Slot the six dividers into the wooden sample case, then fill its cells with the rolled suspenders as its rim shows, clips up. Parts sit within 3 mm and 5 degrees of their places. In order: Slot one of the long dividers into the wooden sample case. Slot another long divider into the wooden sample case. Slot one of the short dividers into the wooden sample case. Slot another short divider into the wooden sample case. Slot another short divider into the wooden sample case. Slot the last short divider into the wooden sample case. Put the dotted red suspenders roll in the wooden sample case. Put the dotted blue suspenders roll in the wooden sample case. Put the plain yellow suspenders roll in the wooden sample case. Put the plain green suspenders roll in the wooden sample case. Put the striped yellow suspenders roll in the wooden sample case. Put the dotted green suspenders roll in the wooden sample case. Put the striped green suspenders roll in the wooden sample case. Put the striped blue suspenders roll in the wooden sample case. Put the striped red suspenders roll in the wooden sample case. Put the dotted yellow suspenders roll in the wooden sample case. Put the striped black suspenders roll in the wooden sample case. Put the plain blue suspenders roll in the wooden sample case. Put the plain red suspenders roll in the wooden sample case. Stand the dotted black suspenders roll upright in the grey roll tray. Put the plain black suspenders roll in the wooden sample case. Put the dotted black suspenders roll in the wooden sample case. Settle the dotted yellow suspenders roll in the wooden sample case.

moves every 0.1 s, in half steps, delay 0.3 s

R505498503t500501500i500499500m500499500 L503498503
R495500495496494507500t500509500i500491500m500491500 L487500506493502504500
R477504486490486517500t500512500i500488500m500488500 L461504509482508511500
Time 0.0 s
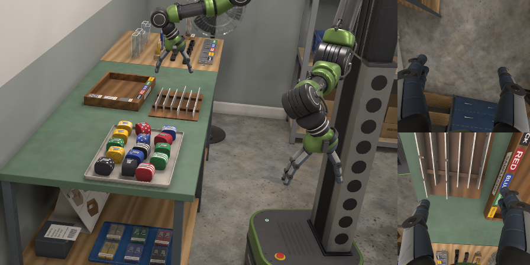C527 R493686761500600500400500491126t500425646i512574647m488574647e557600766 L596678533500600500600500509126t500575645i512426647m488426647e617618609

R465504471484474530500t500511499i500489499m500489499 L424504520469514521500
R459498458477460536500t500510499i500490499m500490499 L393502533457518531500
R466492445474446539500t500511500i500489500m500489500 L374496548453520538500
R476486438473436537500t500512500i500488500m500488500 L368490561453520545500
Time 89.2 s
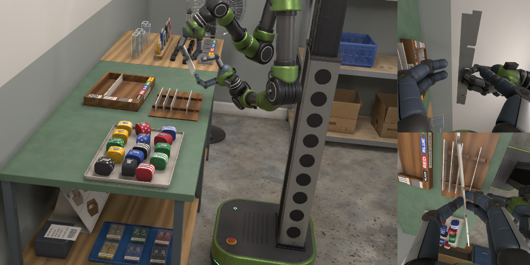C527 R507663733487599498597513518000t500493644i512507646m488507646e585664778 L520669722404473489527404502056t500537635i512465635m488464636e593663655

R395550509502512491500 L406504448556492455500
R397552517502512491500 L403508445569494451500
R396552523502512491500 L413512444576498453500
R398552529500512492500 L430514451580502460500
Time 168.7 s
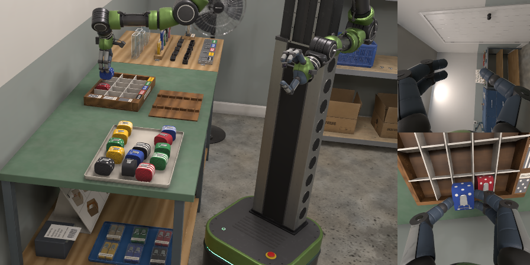C527 R420690764500600499486499401033t500474645i512525646m488525646e503620751 L582631613431484429497598480056t500537635i512465635m488464636e675621724

R504544499
R502530499
hold
hold
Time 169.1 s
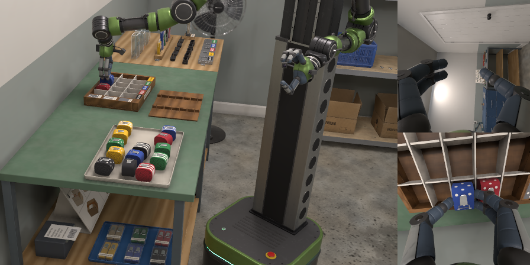C527 R420700764500600498486498401033t500474645i512525646m488525646e501618751 L582631613431484429497598480056t500537635i512465635m488464636e675621724

hold
hold
hold
hold
hold
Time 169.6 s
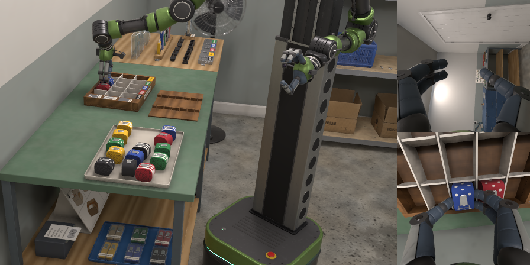C527 R420703764500600498486498401033t500474645i512525646m488525646e499617751 L582631613431484429497598480056t500537635i512465635m488464636e675621724

R504498499t500504499i500496499m500496499
Rt500499500i500499500m500499500
Rt500499500i500502500m500502500
R502498501t500499500
R502494501
R502488501
R504478501i500501500m500501500
R504466501
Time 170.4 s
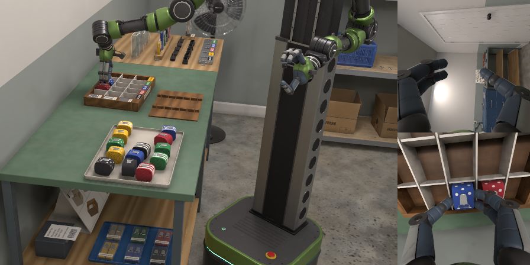C527 R420703764500600498486498401037t500472645i512527647m488526646e499617751 L582631613431484429497598480056t500537635i512465635m488464636e675621724

R507458488498504509500t500499500
R513456467500514521500
R526460430495534533500
R538468387488560537500
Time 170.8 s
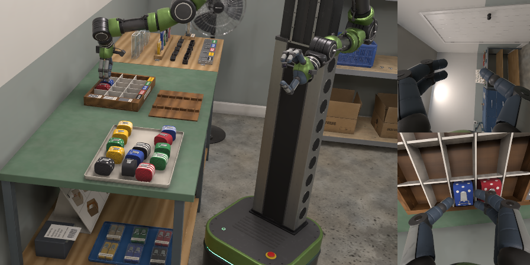C527 R420699764500600498486498401038t500472645i512527647m488527646e500618751 L582631613431484429497598480056t500537635i512465635m488464636e675621724

R546478356479580535500
R546488347469592530500
R544494354462596521500
R542496363454598515500
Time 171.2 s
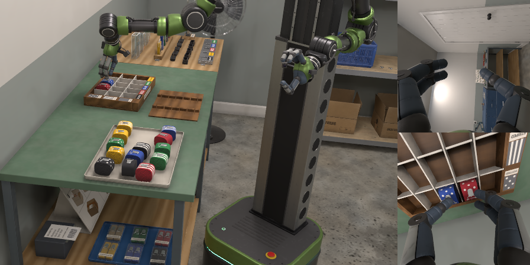C527 R423693750481598497465490407039t500471645i512528647m488527646e511625748 L582631613431484429497598480056t500537635i512465635m488464636e675621724

R538496371452598506500
R537498375451598495500
R534500378454598484500
R534504378457598473500
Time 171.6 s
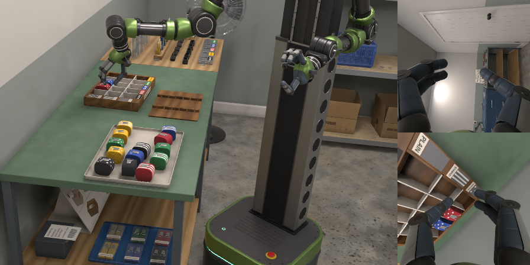C527 R430692726464593492425466444039t500471645i512528647m488527646e519629743 L582631613431484429497598480056t500537635i512465635m488464636e675621724

R532504379463598467500
R530504379469600463500
R529506377476600461500
R531506375481602462500
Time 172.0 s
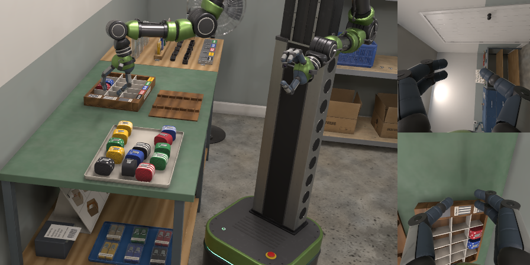C527 R435692705466593489406466503039t500471645i512528647m488527646e520629741 L582631613431484429497598480056t500537635i512465635m488464636e675621724

R533506370486604465500
R536506365491606467500
R537508354496606470500
R540510341501606473500
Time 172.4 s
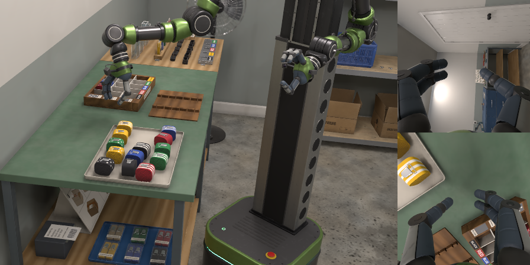C527 R440694684481598492420489559039t500471645i512528647m488527646e515625735 L582631613431484429497598480056t500537635i512465635m488464636e675621724

R540512341502596479500
R537514354502578487500
R529516390502554493500
R517514437
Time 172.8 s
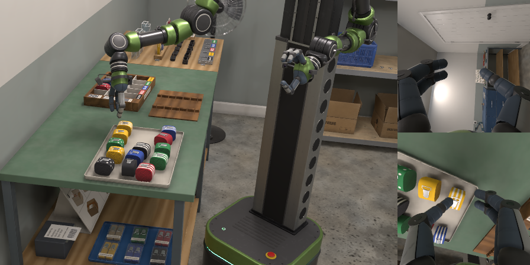C527 R447696659496600499468499595039t500471645i512528647m488527646e514622726 L582631613431484429497598480056t500537635i512465635m488464636e675621724

R507510475
R501504498499504502500
R501500502
hold
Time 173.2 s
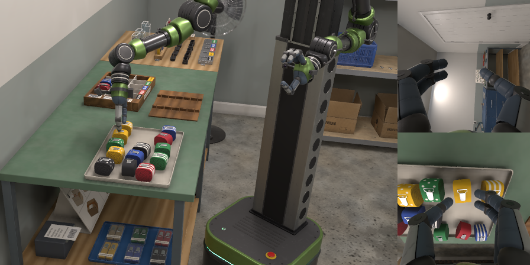C527 R451698642501600502497498600039t500471645i512528647m488527646e512616714 L582631613431484429497598481056t500537635i512465635m488464636e675620724

hold
hold
hold
hold
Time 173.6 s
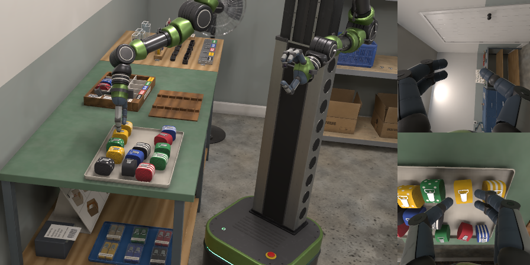C527 R451699642500600501498499600039t500471645i512528647m488527646e512616713 L582631613431484429497598480056t500537635i512465635m488464636e675620724

R501500502
hold
R501500502
hold
hold
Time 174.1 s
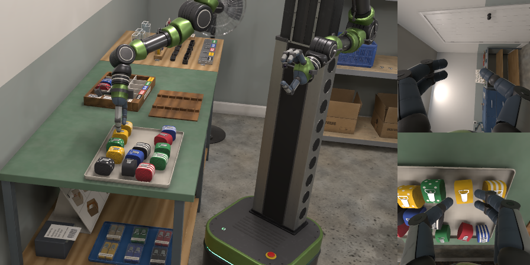C527 R451699642500600501498499600039t500471645i512528647m488527646e512616713 L582631613431484429497598480056t500537635i512465635m488464636e675620724

R502510501t500497500i500503500m500504500
R503524503
R503532503i500503500
R502530501
hold
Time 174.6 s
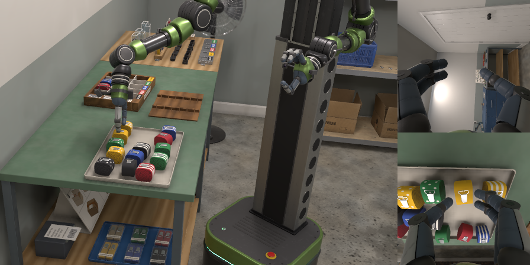C527 R451699642500600501498499600040t500471645i512528647m488528646e512615713 L582631613431484429497598480056t500537635i512465635m488464636e675620724

R502508501
hold
hold
R502498501
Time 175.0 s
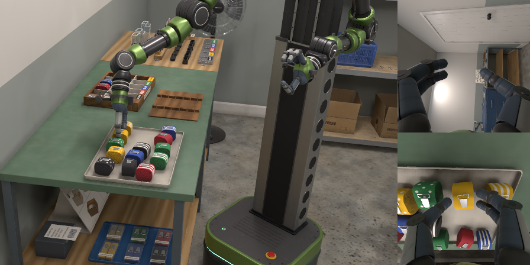C527 R451705642500600501498499600045t500469645i512531647m488531646e510613711 L582631613431484429497598480056t500537635i512465635m488464636e675620724

hold
R502500501t500504500i500495500m500495500
hold
R502500501t500504500i500495500m500495500
Rt500504500i500495500m500495500
Rt500504500i500495500m500495500
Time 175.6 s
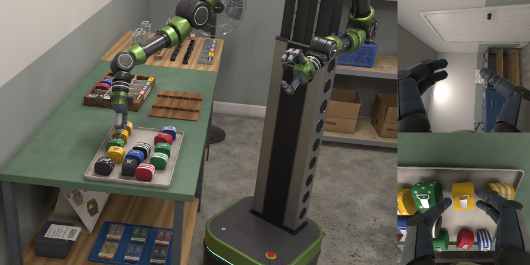C527 R451705642500600501498499600044t500469645i512530647m488530646e510612711 L582631613431484429497598480056t500537635i512465635m488464636e675620724

Rt500500501i500499500m500499500
R501488502t500503499i500497499m500498499
R501470502t500508497i500495498m500495498
R501444502t500510497i500493498m500493498
R502418501
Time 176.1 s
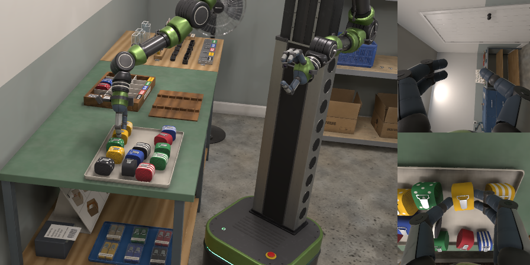C527 R451705642500600501498499600035t500473646i512525647m488525647e510612711 L582631613431484429497598480056t500537635i512465635m488464636e675620724

R505414524500502500500t500509498i500492498m500492498
R506426563
R505450611
R506472650500504500500
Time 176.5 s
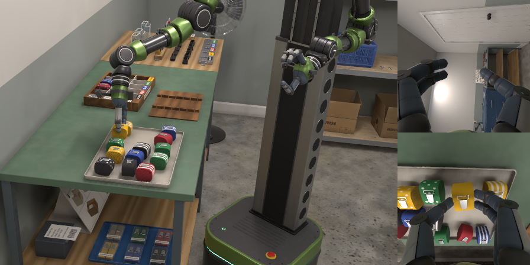C527 R451698642500600501498499600034t500474645i512525646m488525646e513616714 L582631613431484429497598480056t500537635i512465635m488464636e675620724

R506486673
R507494683500506500500
R507498685502506499500
R507500683502506499500
